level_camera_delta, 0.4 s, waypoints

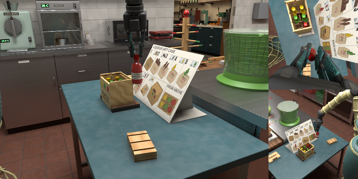R 7 130 857, 3 98 21, 100 -1 -9, 22. Base. Camera 417, -1 32 95, 100 2 0

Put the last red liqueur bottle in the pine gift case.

R395500624501520501479 B500500500
